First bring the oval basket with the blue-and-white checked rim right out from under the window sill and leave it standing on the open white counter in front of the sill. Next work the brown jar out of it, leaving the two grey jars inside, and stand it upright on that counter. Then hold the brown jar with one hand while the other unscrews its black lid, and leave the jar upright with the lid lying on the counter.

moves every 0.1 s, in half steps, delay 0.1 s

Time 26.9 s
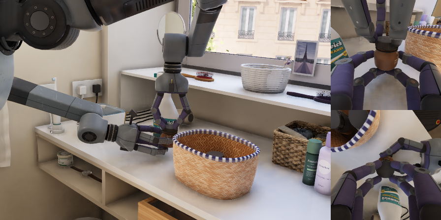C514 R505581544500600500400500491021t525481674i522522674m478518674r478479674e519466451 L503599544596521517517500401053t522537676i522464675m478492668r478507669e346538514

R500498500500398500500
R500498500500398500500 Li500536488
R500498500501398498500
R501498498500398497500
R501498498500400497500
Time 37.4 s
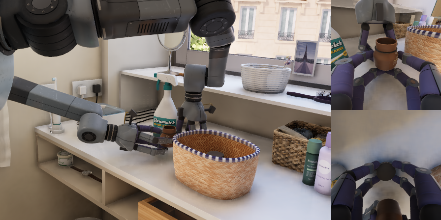C514 R525607555500600500544500410030t523476676i522525675m478526676r478475676e523487464 L503599544596521516517500401053t522535676i522463676m478492668r478507669e346537515

Rt500496500i500504500m500504500r500496500 Li502538487
Rt500493500i500507500m500506500r500494500 Li502538487
Ri500504500m500504500 Li502538487
Rr500497500 Li502538487
Li502538487
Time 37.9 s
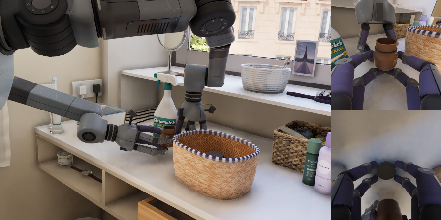C514 R525607555500600500544500410043t523469676i522532675m478532676r478469676e523487464 L503599544596521516517500401053t522535676i522463676m478492668r478507669e346537515

R498496499 Li502538487
R498480499i500500501 Li502538487
R500460500 Li502538487
R498436499e510512465 Li502538487
R498418499e512524455 Li502538487
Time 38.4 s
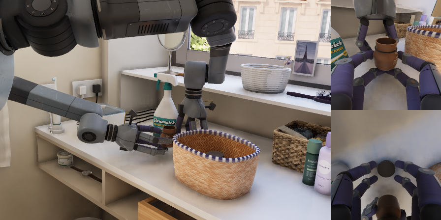C514 R525604555500600500544500410046t523467676i522533676m478533676r478467676e523487461 L503599544596521516517500401053t522535676i522463676m478492668r478507669e346537515

R497406498e512544452 Li502538487
R492406494e508562457 Li502538487
R476428485e505580465 Li502538487
R460448477e499576470 Li502538487
R450464467e496562470 Li502538487
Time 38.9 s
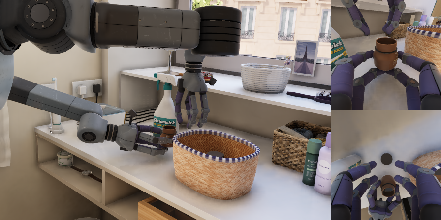C514 R522580554499600501544501410046t523467676i522533676m478533676r478467676e526504448 L503599544596521516517500401053t522535676i522463676m478492668r478507669e346537515

R433480460e492560473 Li502538487
R428502456e491552474 Li502538487
R448524470 Li502538487
R471542482 Li502538487
R486540492 Li502538487
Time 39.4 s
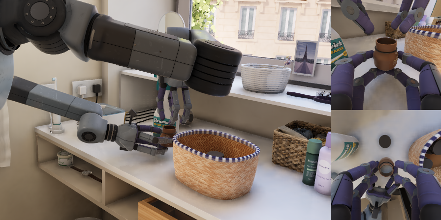C514 R507577545500600501544501410046t523467676i522533676m478533676r478467676e524519441 L503599544596521516517500401053t522535676i522463676m478492668r478507669e346537515

R497528498 Li502538487
R500512500 Li502538487
Li502538487
Li502538487
Li502538487
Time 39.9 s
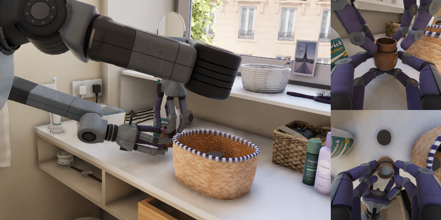C514 R505584544500600500544500410046t523467676i522533676m478533676r478467676e524521440 L503599544596521516517500401053t522535676i522463676m478492668r478507669e346537515

Rt500505500i500493500m500494500r500506500 Li502538487
Rt500512500i500487500m500488500r500512500 Li502538487
Ri500487500m500488500r500512500 Li502538487
Rt500512500i500488500m500487500r500513500 Li502538487
Rt500505500i500494499m500494499r500506499 Lt500474492i502538487
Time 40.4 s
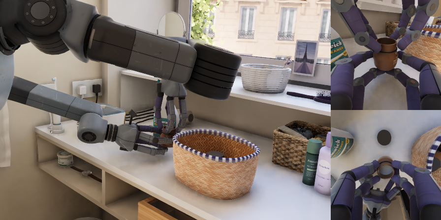C514 R505584544500600500544500410026t523477676i522523676m478524676r478476676e524521440 L503599544596521516517500401053t522535676i522463676m478492668r478507669e346537515

Rt500503499i500493497m500495498r500506498 Li502538487
Rt499508496i500484493m500486494r500514494 Li502538487
Rt499514493i500476489m500478490r500522490 Li502538487
Rt500515494i500476490m500478491r500523490 Li502538487
Li502538487
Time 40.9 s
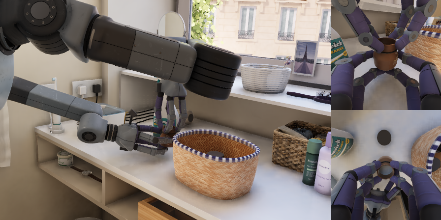C514 R505584544500600500544500410019t522481675i522519676m478520675r478480676e524521440 L503599544596521516517500401053t522535676i522463676m478492668r478507669e346537515

Rt500513495 Li502538487
Li502538487
Li502538487
Lt500482495i502526493m500504498r500496498
L500500500t500496499i500506499m500501499r500499499
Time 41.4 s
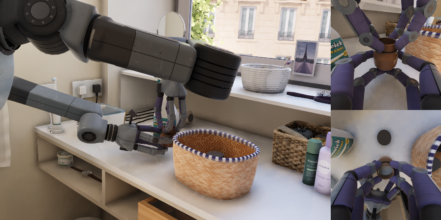C514 R505584544500600500544500410018t523482675i522519676m478519675r478480675e524521440 L503599544596521517517500401053t522535676i522463676m478492668r478507669e346537515

Lt500501500i500499500m500499500r500501500
Lt500502500i500498500m500498500r500502500
Lt500503500i500497500m500497500r500503500
Rt499510496i500482493m500484494r500518493 L498500499t500505500i500496500m500492502r500508502
Rt499508497i500484494m500486495r500515494 L492498497t500513500i500487500m500471506r500530506
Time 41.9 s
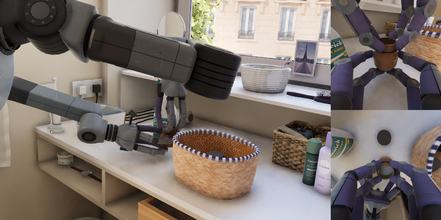C514 R505584544500600500544500410018t523481675i522519676m478519675r478480675e524521440 L503599544596521516517500401059t522538676i522460676m478490668r478509669e346537515

L481498496t500516500i500484500m500465507r500536507
L465496495t500510500i500490500m500469505r500531505
Rr500516494 L443496491t500502500i500498500m500482502r500518502
L425494488r500509500
L413494485m500496500
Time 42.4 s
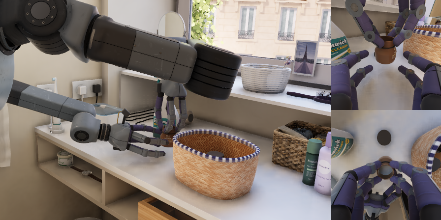C514 R505584544500600500544500410019t523481675i522519676m478519675r478479676e524521440 L497598543596521517517500401088t522554676i522446676m478455676r478545676e336539516

R498502499 L414494483
R500518500 L430494487
R500532500 L454496492
R500540500 L481498496
R500540500
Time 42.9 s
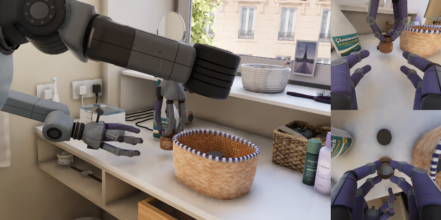C514 R505587544500600500544500410019t523481675i522519676m478519675r478479676e524521440 L476597539596521517517500401085t522552676i522448676m478449676r478551676e314542516

R501532498
R500520500
R498508499
Rt499509496r501517494 L498500499
Rm501487495r501516494
